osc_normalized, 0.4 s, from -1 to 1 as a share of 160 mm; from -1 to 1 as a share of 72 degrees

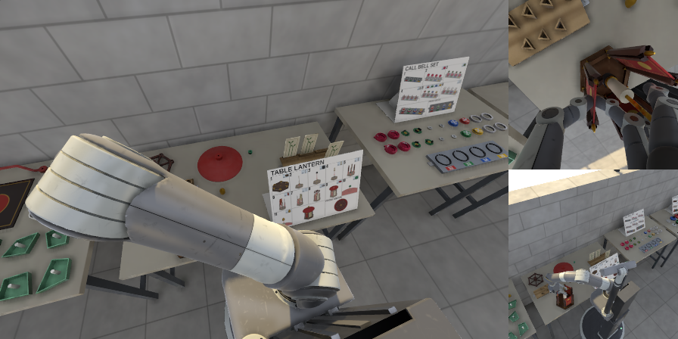R 433 359 954, -9 -12 -99, -57 -81 15, 0, tips 0 -10 175, 30 95 176, 0 10 177, -30 95 176. Base. Camera 9 133 1681, 55 -19 -81, -33 -95 0

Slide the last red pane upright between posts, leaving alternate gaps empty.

[0.001, -0.002, -0.017, 0.000, 0.000, 0.000, 0.92, 0.000, -0.073, 0.015, 0.000, 0.000, 0.000, 0.000, 0.103, 0.030, 0.000, 0.000, 0.000, 0.000, 0.000, 0.000]
